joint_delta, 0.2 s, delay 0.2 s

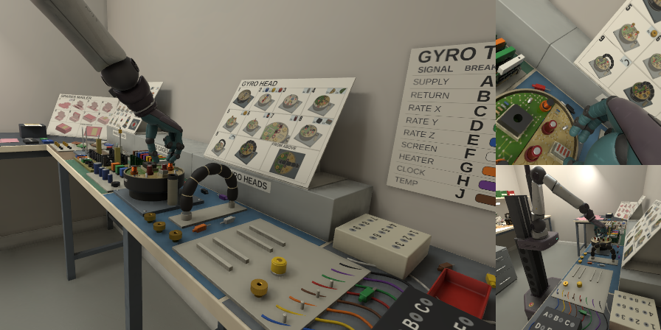R joints 21 21 36 111 -55 22 56, 549 73 925, 0 -1 -100, 100 -1 0, 26, tips 15 26 124, 24 67 125, 6 67 126, -10 41 66, -22 39 60. Torso joints 602. Base. Camera 165 -587 1081, 72 66 -21, 68 -73 7

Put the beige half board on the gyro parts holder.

R473518468504463482539501t500500500i500500500m500500500r500500499l500500500
